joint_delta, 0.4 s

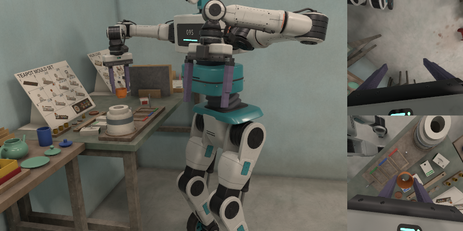R joints 99 63 -95 123 -85 91 -23, 372 -262 155, 0 -1 -100, 99 -12 0, 57. L joints 136 83 -120 116 -88 94 -134, 405 421 233, 20 6 -98, -26 97 0, 128. Torso joints 364. Base. Camera 1024 1227 496, -51 -81 -29, -84 55 -6

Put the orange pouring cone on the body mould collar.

R497308527379521507559490 L500501500499501500499500 B500500500
